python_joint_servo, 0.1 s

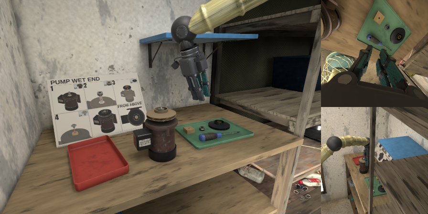R joints 135 13 32 81 133 81 33, 833 -170 214, -8 -31 -95, 6 -95 31, 22. Torso joints 528. Camera 392 316 365, 79 -54 -30, -57 -82 -3
arm.servo_j([2.356, 0.223, 0.566, 1.408, 2.322, 1.405, 0.567])
arm.gripper.move(0.022)
torso.move(0.528)

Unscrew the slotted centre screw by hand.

arm.servo_j([2.381, 0.182, 0.549, 1.379, 2.414, 1.373, 0.813])
torso.move(0.527)
